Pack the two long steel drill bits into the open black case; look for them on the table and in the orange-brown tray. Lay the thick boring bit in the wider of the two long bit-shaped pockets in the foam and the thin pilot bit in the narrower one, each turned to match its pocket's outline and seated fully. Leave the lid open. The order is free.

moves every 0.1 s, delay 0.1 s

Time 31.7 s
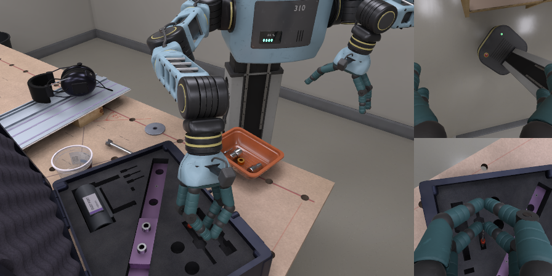C537 R502621342504590457410484460000t519495631i519508631m481508631r481492631e480582439 L590617451484599503428486568112t519582621i519418621m481418621r481582621e667567483

R507512496496497504500
R506514497496497504500
R506514498496496504500
R505514499496496504500
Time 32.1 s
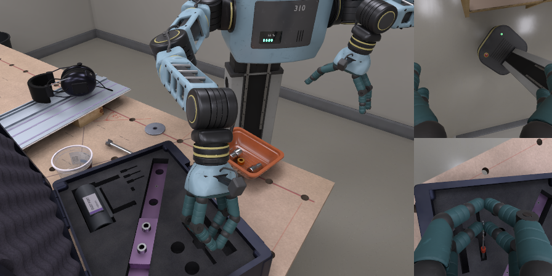C537 R503625340502588453412479457000t519495631i519508631m481508631r481492631e481584439 L590617451484599503428486568112t519582621i519418621m481418621r481582621e667567483

R504514499496497504500
R503513500497497503500
R502510500497498502500m500495498
R501507501498498502500
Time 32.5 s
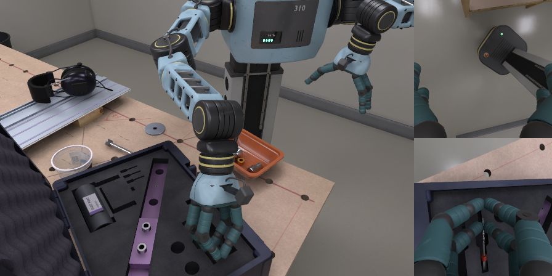C537 R505630339500587450415474455000t519495631i519508631m481508631r481492631e481586439 L590617451484599503428486568112t519582621i519418621m481418621r481582621e667567483

R501505501 L500499501
hold
hold
hold
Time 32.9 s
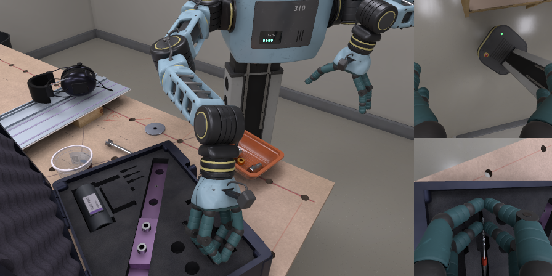C537 R505632338499586449416472454000t519495631i519508631m481508631r481492631e481587440 L590617451484599503428486568112t519582621i519418621m481418621r481582621e667567483

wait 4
R499499502
R499500501
hold
hold
Rt500499500i500500499m500498499r500502499
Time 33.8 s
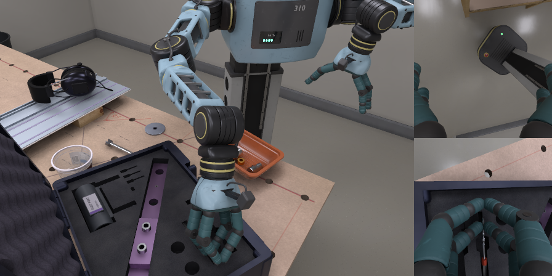C537 R505632338499586449416472454000t519495631i519508631m481508631r481492631e481588440 L590617451484599503428486568112t519582621i519418621m481418621r481582621e667567483

Rt500492500i500505500m500504500r500496500
Rt500489500i500509500m500507500r500493500
Ri500508501m500507500r500492500
Rr500495500
